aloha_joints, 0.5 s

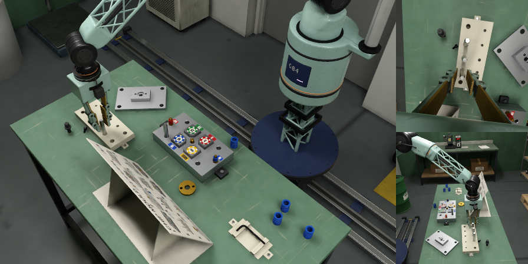R joints 16 59 69 0 53 74, 970 -278 89, 0 0 -100, -100 1 0, 31. Torso joints 167. Base. Camera 1390 741 1198, -44 -50 -75, -74 67 -1
[0.287, 1.021, 1.199, -0.001, 0.918, 1.291, 0.18, 0.167, 0.000, 0.000, 0.000]

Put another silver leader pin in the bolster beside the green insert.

[0.287, 1.021, 1.199, -0.001, 0.917, 1.291, 0.00, 0.167, 0.000, 0.000, 0.000]
